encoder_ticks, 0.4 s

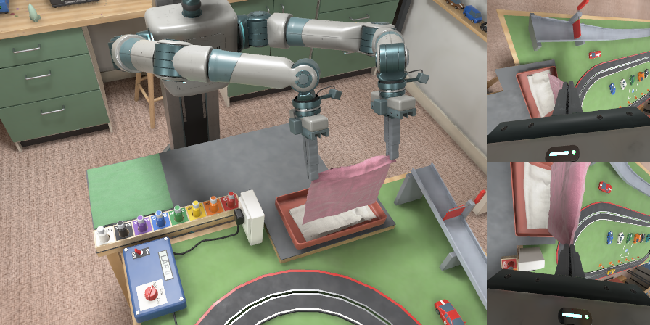R joints 119 -9 -106 53 -79 78 -29, 764 128 281, 46 -1 -89, 89 -2 46, 2. L joints 105 46 -78 81 81 -91 -57, 767 367 279, 46 -1 -89, 89 0 46, 2. Torso joints 558. Camera 1376 -290 1130, -62 23 -75, 33 94 1
3403,1949,840,2649,1152,2939,1719,2,3241,2572,1156,2966,2971,1017,1404,2,558

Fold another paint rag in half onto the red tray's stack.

3385,1932,834,2599,1142,2931,1690,1,3231,2554,1154,2931,2959,1033,1389,2,558
